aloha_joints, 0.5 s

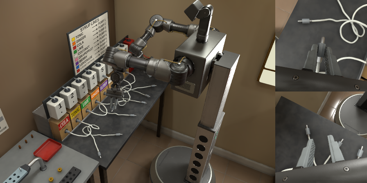R joints 96 -4 -132 82 -72 30 124, 454 -143 184, -34 -34 -88, -71 71 0, 29. L joints 94 11 -136 91 -74 6 95, 480 296 154, -14 47 -87, 96 29 0, 17. Torso joints 858. Camera -325 1288 1295, 41 -67 -62, -84 -53 1
[1.639, 0.195, -2.378, 1.595, -1.292, 0.101, 1.650, 0.15, 1.674, -0.070, -2.307, 1.431, -1.261, 0.519, 2.172, 0.26, 0.858]

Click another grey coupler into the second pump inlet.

[1.771, 0.392, -2.355, 1.814, -1.201, -0.274, 0.889, 0.00, 1.555, -0.126, -2.472, 1.188, -1.262, 0.590, 1.990, 0.26, 0.859]
